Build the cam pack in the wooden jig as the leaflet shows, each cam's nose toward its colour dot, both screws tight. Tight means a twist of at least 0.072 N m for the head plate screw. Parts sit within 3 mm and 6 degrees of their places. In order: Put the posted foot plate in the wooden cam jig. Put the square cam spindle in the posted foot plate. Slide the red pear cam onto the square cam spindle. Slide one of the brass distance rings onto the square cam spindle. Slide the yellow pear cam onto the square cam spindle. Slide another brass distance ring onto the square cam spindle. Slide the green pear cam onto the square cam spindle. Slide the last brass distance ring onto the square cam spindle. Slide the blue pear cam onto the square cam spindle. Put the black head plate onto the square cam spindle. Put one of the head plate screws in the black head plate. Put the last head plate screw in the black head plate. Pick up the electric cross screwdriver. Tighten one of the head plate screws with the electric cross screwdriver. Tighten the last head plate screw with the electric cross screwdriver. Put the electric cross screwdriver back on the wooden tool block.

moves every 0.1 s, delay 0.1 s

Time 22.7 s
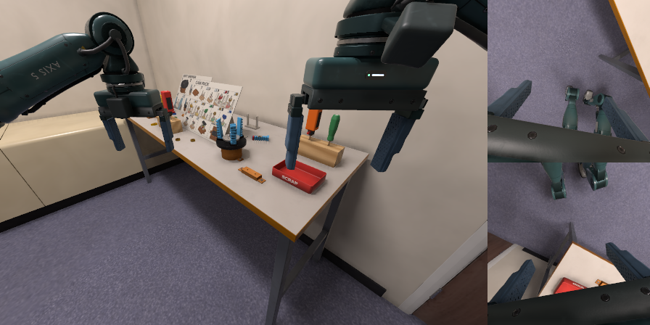C531 R529532301500600499400500504110e596511289 L440547344500600499600500496110e395524294 E503531

hold
R500499500 L500499500
R500495500e500495500 L500495500e500495500
R500489500e500489500 L500489500e500489500
R500483500e500483500 L500483500e500483500
R500479500e500480500 L500479500e500480500
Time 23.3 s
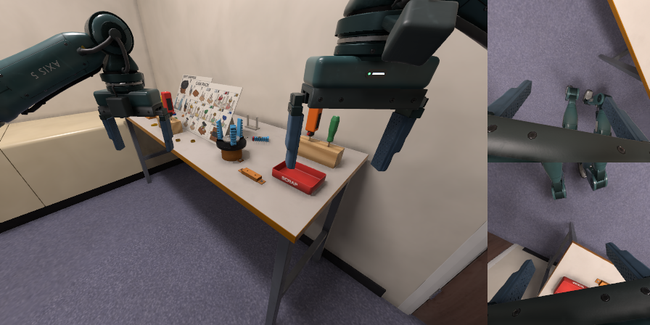C531 R529532301500600499400500504110e596510289 L440546344500600499600500496110e395523294 E503531

R500475500e499477500 L500475500e501477500
R500474500e499476500 L500473500e501476500
R500475500e499476500 L500474500e501476500
R500477500e500477500 L500478500e500477500
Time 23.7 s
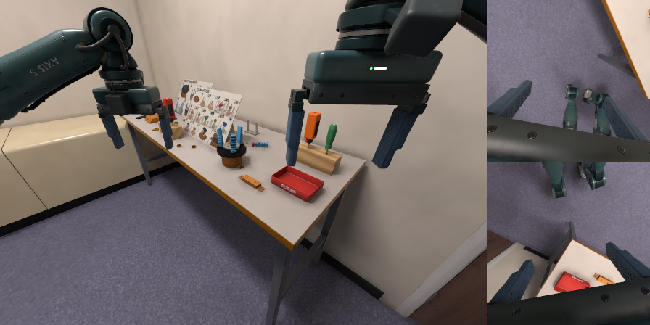C531 R529530302500600499400500504110e595509289 L440545344500600499600500495110e395522294 E503531

R500478500e500478500 L500479500e500478500
R500478500e500478500 L500479500e500479500
R500479500e500479500 L500479500e500479500
R500479500e500479500 L500479500e500479500
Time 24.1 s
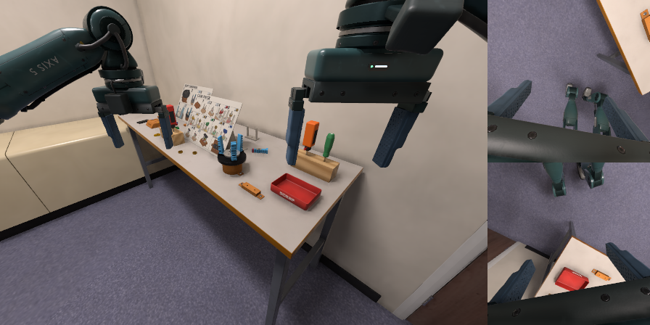C531 R530530302500600499400500504110e595509289 L440545344500600499600500495110e395522294 E503531

R500480500e500479500 L500479500e500479500
R500479500e500478500 L500478500e500478500
R500478500e500478500 L500478500e500478500
R500479500e500479500 L500480500e500479500
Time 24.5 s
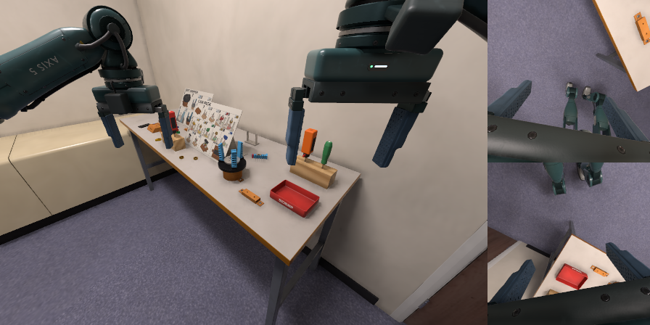C531 R529530301501600499400501504110e595509288 L440545344500600499600500495110e395522294 E503531

R500480500e500480500 L500480500e500480500
R500480500e500480500 L500480500e500480500
R500480500e500479500 L500479500e500479500
R500480500e500479500 L500480500e500479500
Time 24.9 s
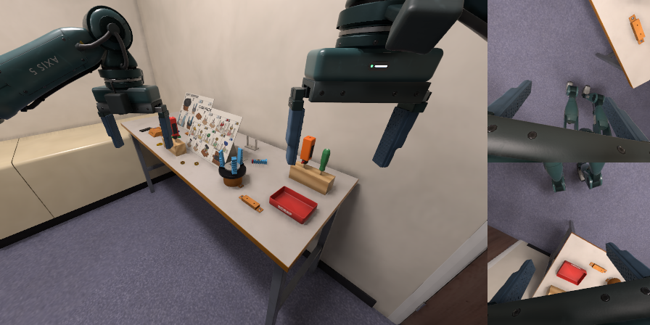C531 R529530302500600499400500504110e595509288 L440545344500600499600500495110e395522294 E503531

R500480500e500480500 L500480500e500480500
R500480500e500480500 L500481500e500480500
R500480500e500480500 L500481500e500480500
R500482500e501481500 L500482500e499481500
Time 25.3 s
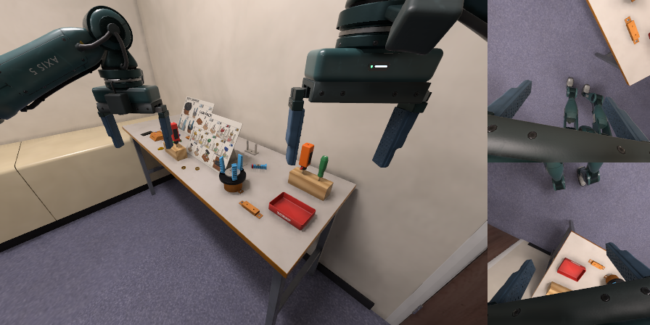C531 R529530301500600499400500504110e595509288 L440545344500600499600500495110e395522294 E503531

R500487500e502484501 L500486500e498483500
R500493500e502491501 L500493500
Re501496500 L500498500
hold
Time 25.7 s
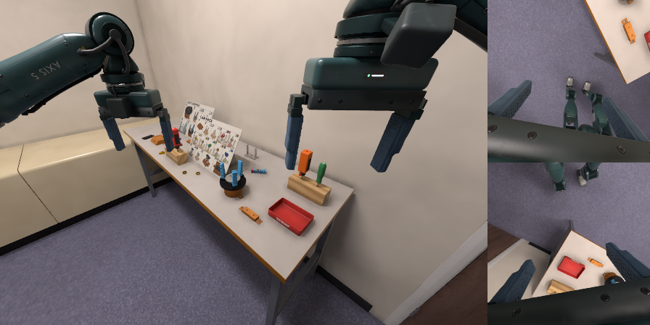C531 R529532301500600499400500504110e596512289 L440547344500600499600500496110e395524294 E503531

hold
hold
B501501500
B505502501
B511505503
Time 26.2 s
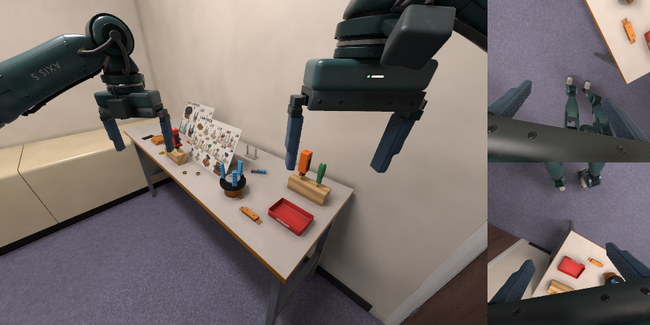C531 R529532301500600499400500504110e595511289 L440547344500600499600500496110e394524294 E503531

B517508505
B523512507
B529515509
B535518510
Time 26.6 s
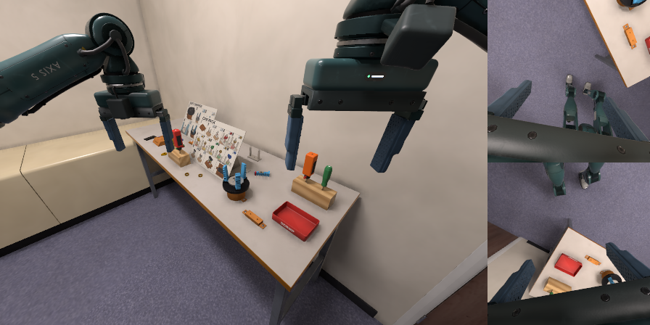C531 R529532301500600499400500504110e594511291 L440547344500600499600500495110e394524295 E503531

B541521512
B545523513
B550525515
B554527516
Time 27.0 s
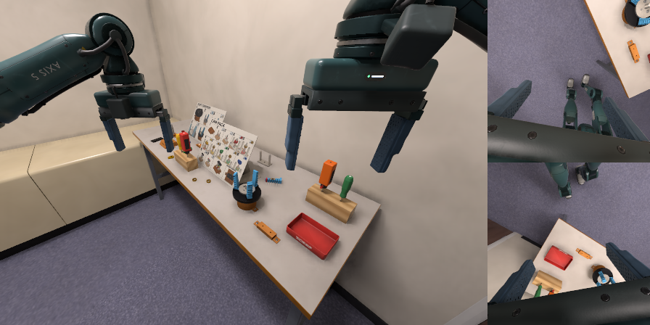C531 R529532301500600499400500504110e594511292 L440547344500600499600500495110e393524296 E503531

B557529517
B560531517
B563533518
B565534519
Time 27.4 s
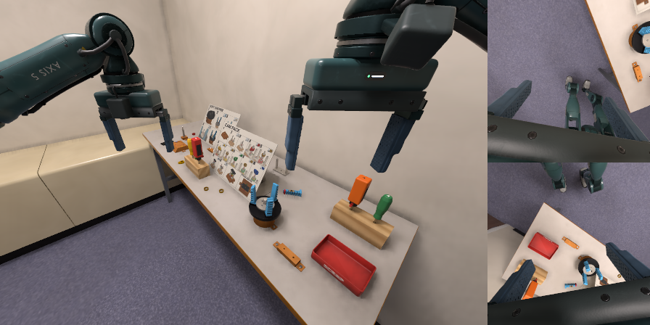C531 R529532301500600499400500504110e593511293 L440547344500600499600500495110e392524297 E503531

B567534520
B568535520
B568535520
B568535520
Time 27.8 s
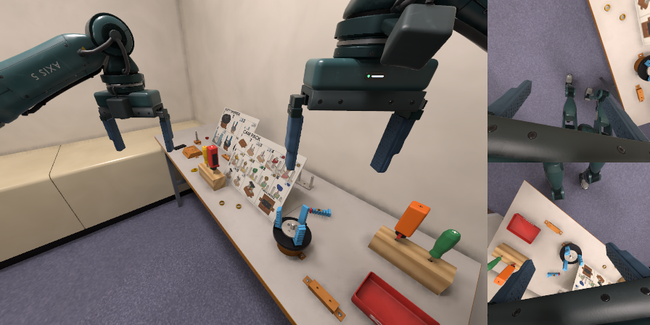C531 R529532301500600499400500504110e593511293 L440547344500600499600500495110e392524297 E503531

B567534520
B566534519
B564533518
B562532518
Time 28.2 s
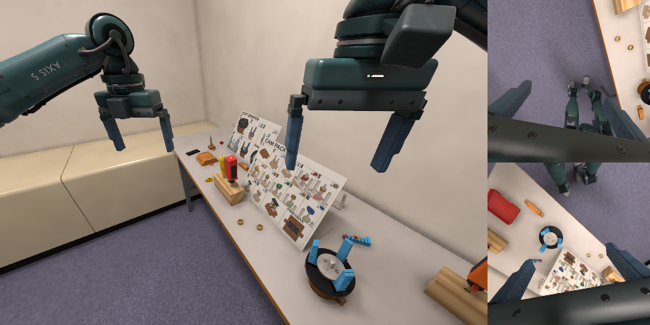C531 R529532301500600499400500504110e594511293 L440547344500600499600500495110e393524296 E503531

B558530518
B555528516
B551526515
B547524514
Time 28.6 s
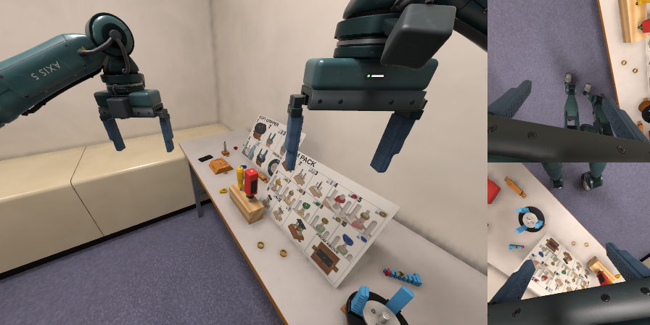C531 R529532301500600499400501504110e594511292 L440547344500600499600500495110e393524296 E503531

B542521513
B537519510
B531516509
B526513507
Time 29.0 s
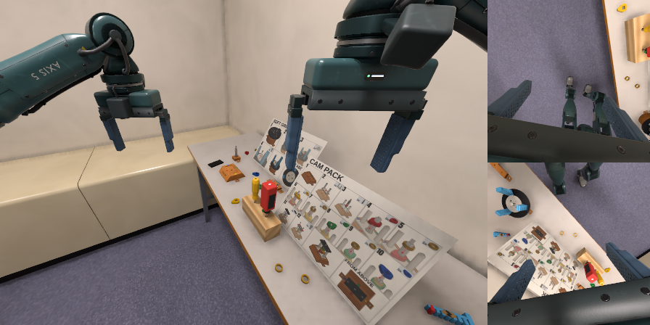C531 R529532301500600499400501504110e595511290 L440547344500600499600500495110e394524295 E503531

B520509506
B514507504
B507504502
hold
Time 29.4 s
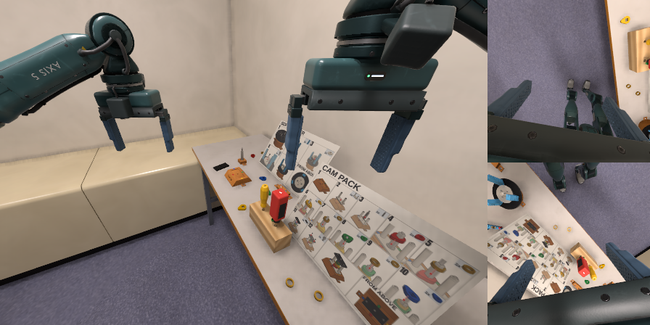C531 R529532301500600499400501504110e596511288 L440547344500600499600500495110e395524293 E503531

hold
hold
hold
hold
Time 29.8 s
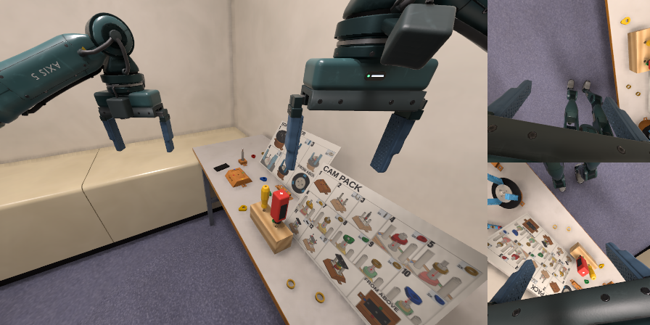C531 R529532301500600499400500504110e596511289 L440547344500600499600500495110e395524294 E503531

hold
hold
R509500502500503500460e508497493
R519500504500506500460e517494484
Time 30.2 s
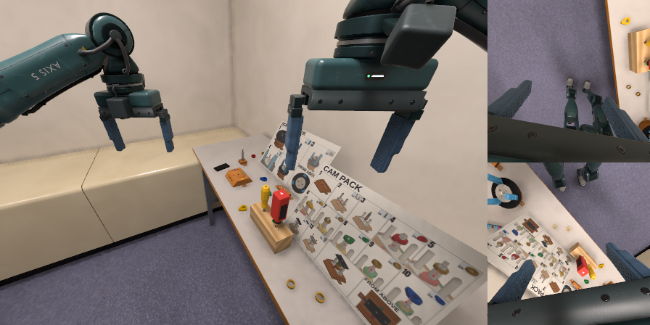C531 R530532302500600499400500505110e597511288 L440547344500600499600500495110e395524294 E503531

R535500506500512500460e529491471
R548500509500516500460e535491462
R557500511500519500460e536491455
R560500512500521500460e531493454
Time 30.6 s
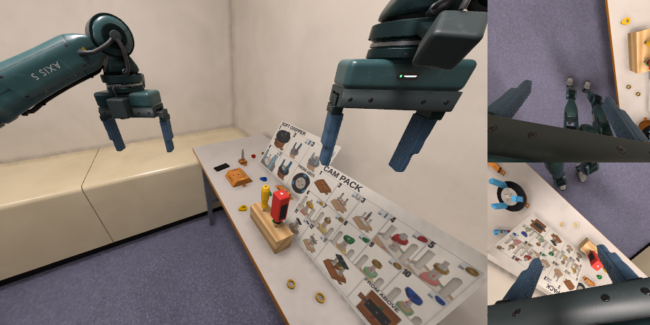C531 R545532305501600499403501523076e610508273 L440547344500600499600500495110e395524294 E503531

R561500512500521500462e525494456
R562500512500521500500e520496461
R562500512501521500500e517503471
R561502513501521499500e515511480
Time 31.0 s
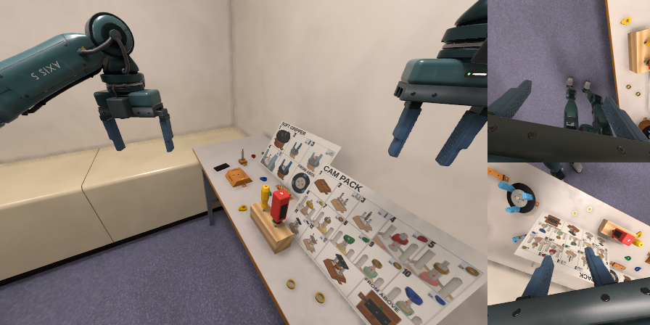C531 R571532310499600499414500551040e619507257 L440547344500600499600500495110e395524294 E503531

R557510512500521499500e513516488
R551520511500521499500e513519489
R544533509500521499500
R539543508500521499500
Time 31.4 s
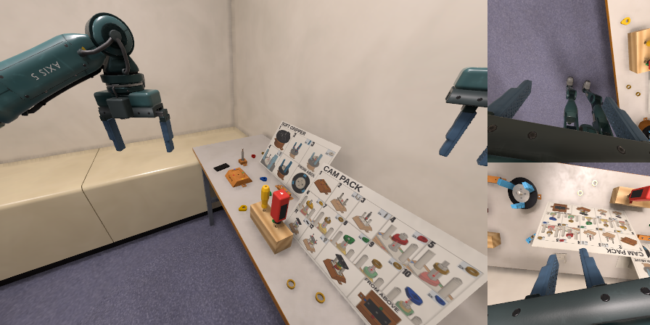C531 R594538315499600500433500574033e625515252 L440547344500600499600500495110e395524294 E503531

R536549508500521499500
R535552508500521500500
R534552507500521500500
R535552506500521499500
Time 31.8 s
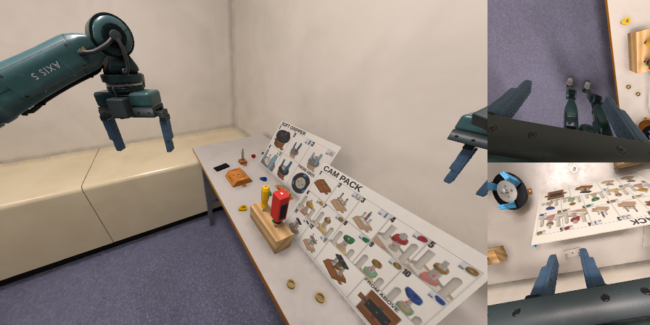C531 R609558318499600499459500591033e630525248 L440547344500600499600500495110e395524294 E503531

R535551507500521499500
R534552507501521499500
R534552507501521500500
R535552506500521500500
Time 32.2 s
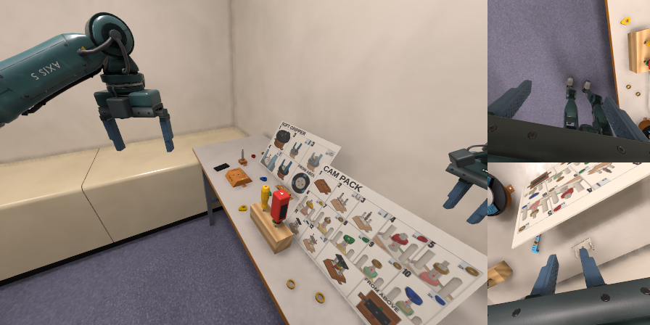C531 R625583321500600500491500600033e631532246 L440547344500600499600500495110e395524294 E503531

R535551507500521500500
R535551507501521499500
R534551507501521499500
R534551507501521499500
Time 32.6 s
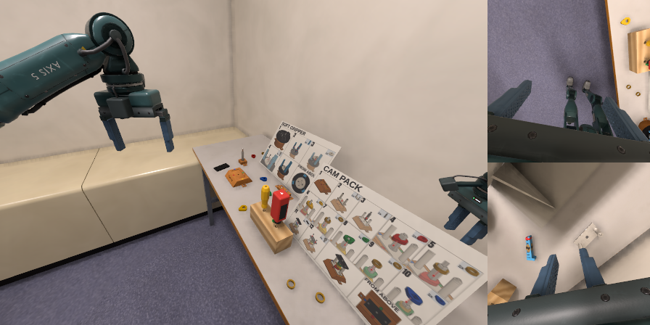C531 R638602324500600499518501598033e631536250 L440547344500600499600500495110e395524294 E503531

R533549507501520500500
R530545507501518500500
R523533506501514500500
R514521505501509499500
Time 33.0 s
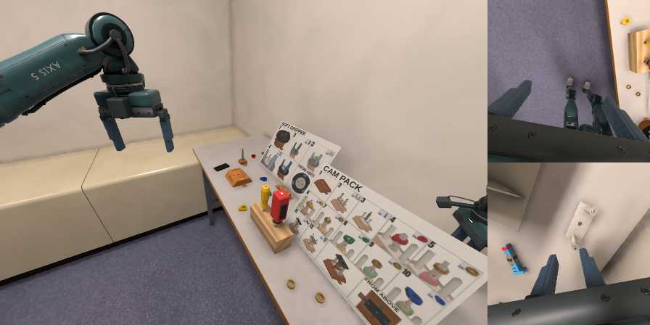C531 R651622326500600500544500590033e628542259 L440547344500600499600500495110e395524294 E503531

R506510504
R502503502500501500500
R500500501
hold
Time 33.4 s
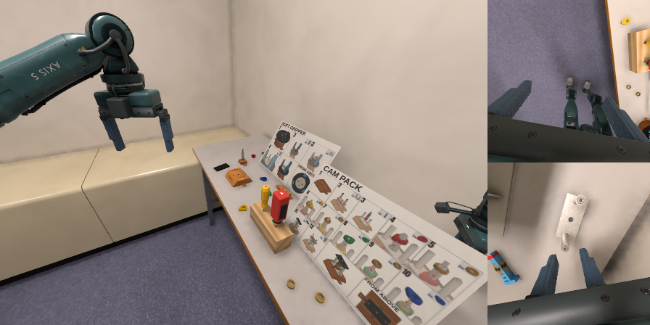C531 R653625327500600500550500587033e627543262 L440547344500600499600500495110e395524294 E503531

R499501500
R496503500
R493508501500501500500
R494516501
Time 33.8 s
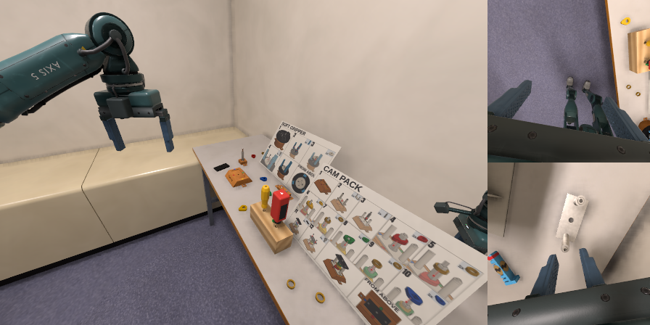C531 R652626327500600500550500587033e627544262 L440547344500600499600500495110e395524294 E503531

R496523501
R498523500
R499519500
R500512500
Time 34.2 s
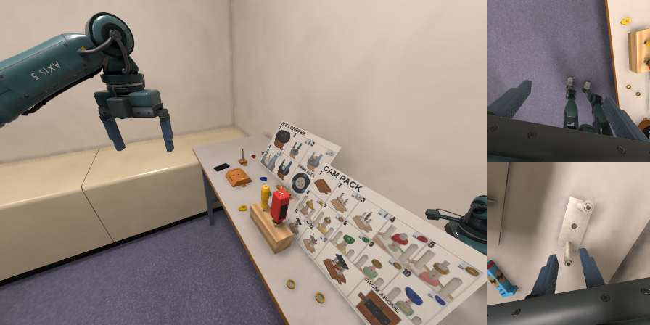C531 R650635327500600500550500586033e625547264 L440547344500600499600500495110e395524294 E503531

R500507500
hold
R500501501
hold
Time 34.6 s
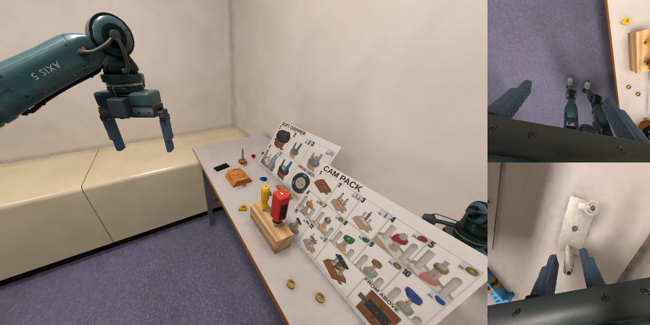C531 R651638327500600500550500586033e625548265 L440547344500600499600500495110e395524294 E503531

R500500500500500500473
hold
hold
hold
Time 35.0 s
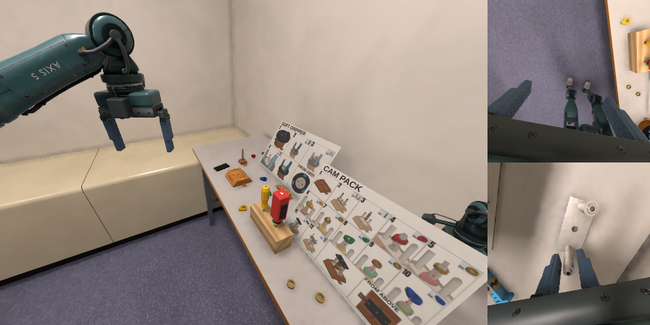C531 R651638327500600500550500586016e625549265 L440547344500600499600500495110e395524294 E503531

hold
hold
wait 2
R500496500
R500489500
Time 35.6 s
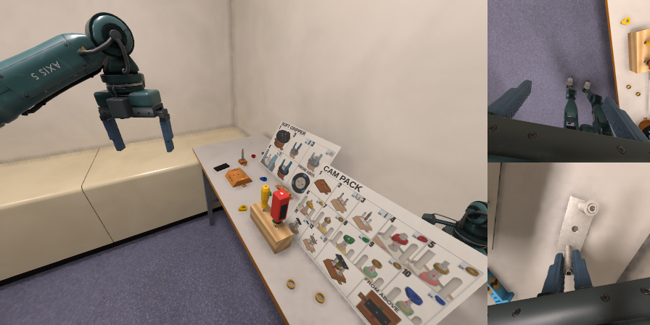C531 R651637327500600500550500586013e625548265 L440547344500600499600500495110e395524294 E503531

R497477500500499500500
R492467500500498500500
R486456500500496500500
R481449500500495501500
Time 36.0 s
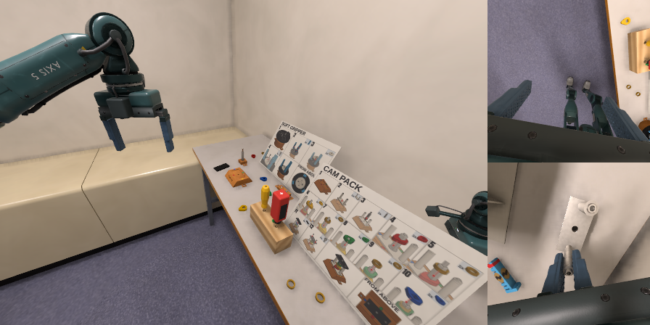C531 R648625327500600500548500588013e628542260 L440547344500600499600500495110e395524294 E503531

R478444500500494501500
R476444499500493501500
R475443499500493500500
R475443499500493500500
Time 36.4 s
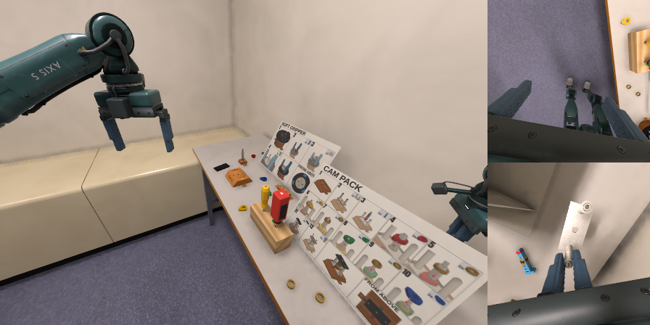C531 R638601327500600500539500592003e630537252 L440547344500600499600500495110e395524294 E503531

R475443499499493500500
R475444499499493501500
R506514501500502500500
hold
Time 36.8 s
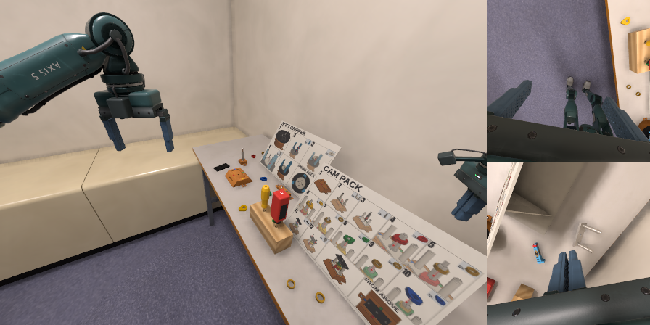C531 R632586328500600502533498594003e631534251 L440547344500600499600500495110e395524294 E503531

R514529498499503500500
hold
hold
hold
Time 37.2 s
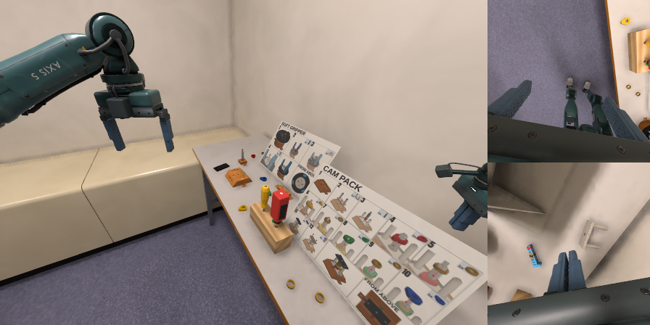C531 R635593327501600501536499593003e631536251 L440547344500600499600500495110e395524294 E503531

R503507501501502502539
R505513502503505504500
R509522502505509506500
R512531504506512509500
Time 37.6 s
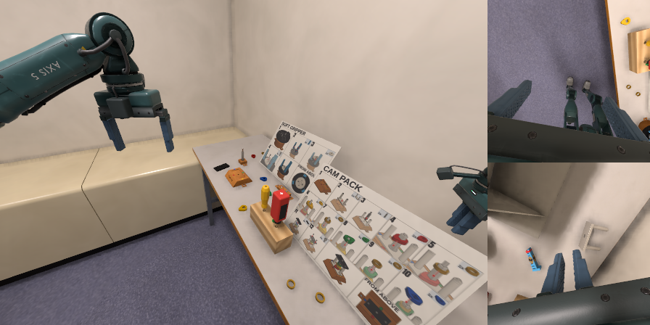C531 R637598328496600505542498591023e631537250 L440547344500600499600500495110e395524294 E503531

R515537505507514511500
R516539506508515511500
R516539506509516511500
R516539506509516511500
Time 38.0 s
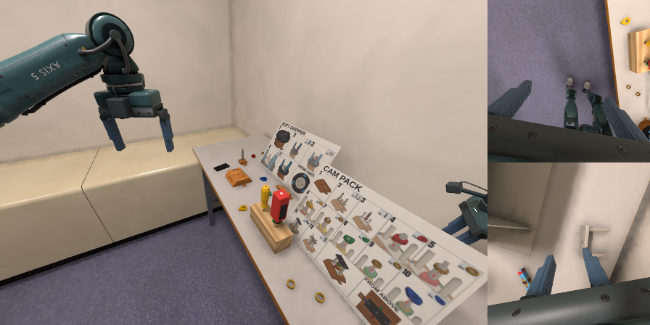C531 R643614330482597517561497579042e631542250 L440547344500600499600500495110e395524294 E503531

R516537506508515511500
R516534505508513510500
R512525504506510507500
R508516503504507504500
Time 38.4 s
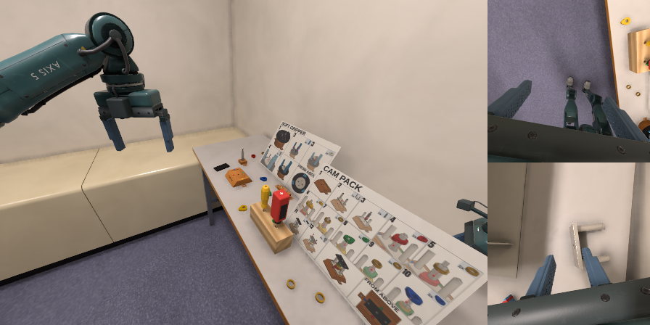C531 R649628332473591531575499566042e630549254 L440547344500600499600500495110e395524294 E503531

R503507502502504502500e499502506
hold
R500500500
hold
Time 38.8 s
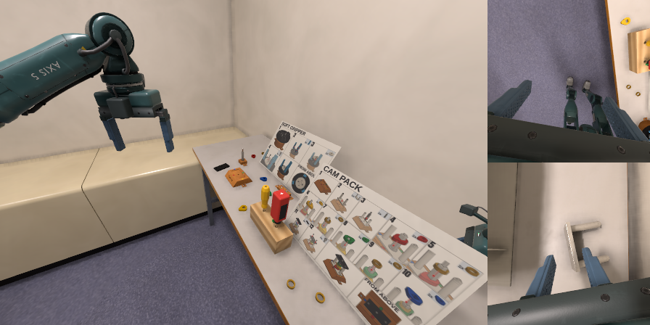C531 R650630333472590534577500563042e629549255 L440547344500600499600500495110e395524294 E503531

R500501499
R498505502
R496512504
R494519508
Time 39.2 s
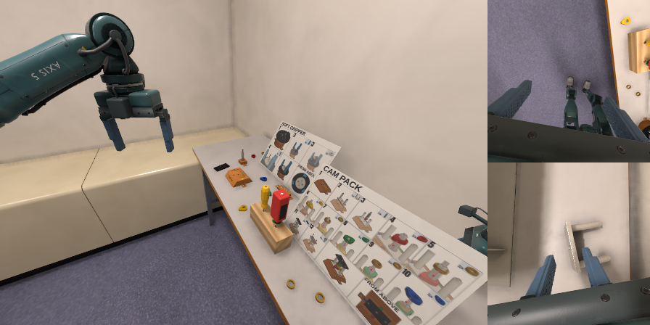C531 R649632333473590534577500563042e629550256 L440547344500600499600500495110e395524294 E503531

R493524510
R493522509
R495517506
R497510504
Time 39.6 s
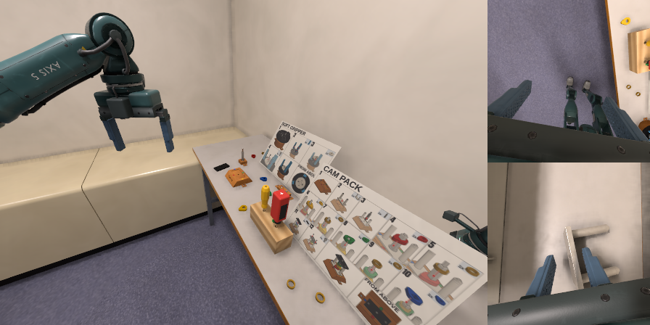C531 R646641337472590534577500563042e626556262 L440547344500600499600500495110e395524294 E503531

R498506503
R499503501
hold
hold
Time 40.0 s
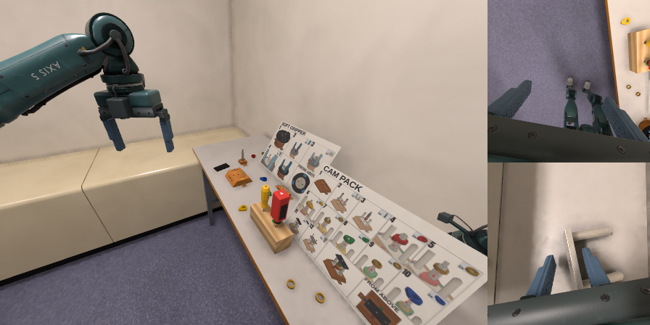C531 R646642337472590534577500563042e625557263 L440547344500600499600500495110e395524294 E503531

R500500500500500500460
R500500500500500500460
R500500500500500500460
hold
hold
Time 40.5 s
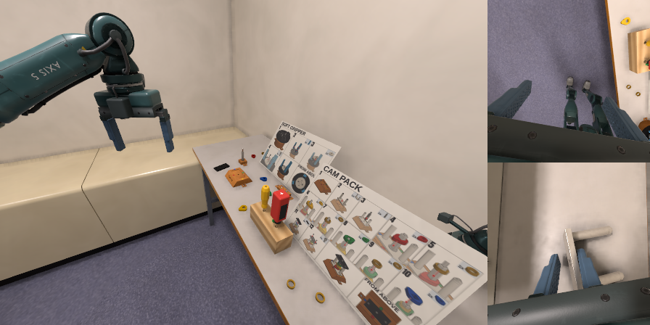C531 R646642337472590534577500563019e625557263 L440547344500600499600500495110e395524294 E503531

hold
hold
hold
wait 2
R500495500
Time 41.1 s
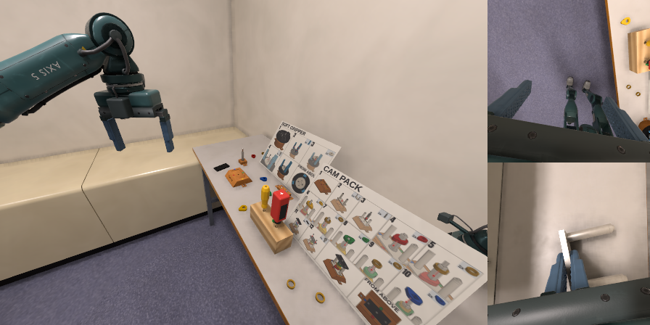C531 R646642337472590534577500563008e625557263 L440547344500600499600500495110e395524294 E503531

R499489500
R496477502501498500500
R491466504502495499500
R484456507504490498500
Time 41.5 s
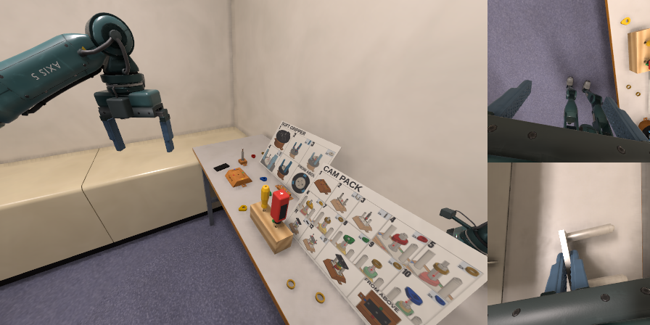C531 R644634338472590534575499566008e627551259 L440547344500600499600500495110e395524294 E503531

R477450510506486497500
R472447513507484497500
R469446514507483497500
R469445514507483496500e502483494 Le500500500
